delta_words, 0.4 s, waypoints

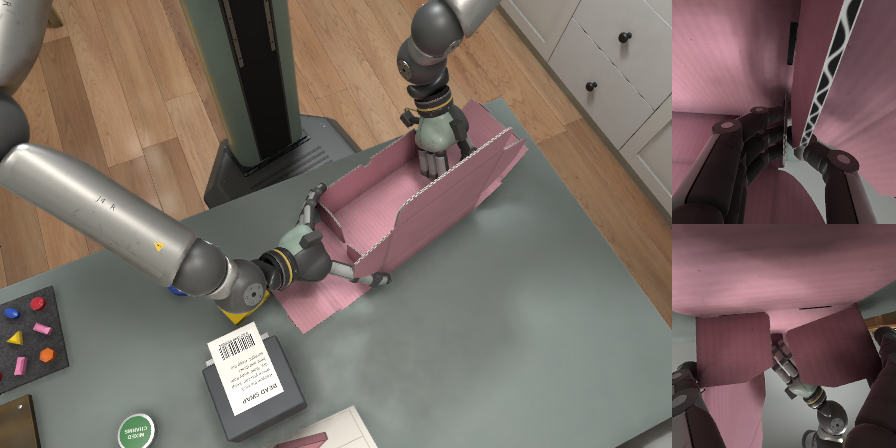R 25 783 342, 70 46 54, -61 -1 79, 126, tips 0 -95 132, 23 93 135, 0 101 130, -23 93 134. L 215 786 448, 36 81 -47, 80 0 60, 0, tips 0 9 144, 23 -7 146, 0 -5 146, -23 -4 145. Base. Camera 835, 0 91 42, 100 0 0

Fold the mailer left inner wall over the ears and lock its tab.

R right 3 down 1 near 3 tipaway 0t500509505i500495502m500494504r500493504 L right 2 down 4 tipaway 1t500474485i500514493m500516492r500514493 B500500500
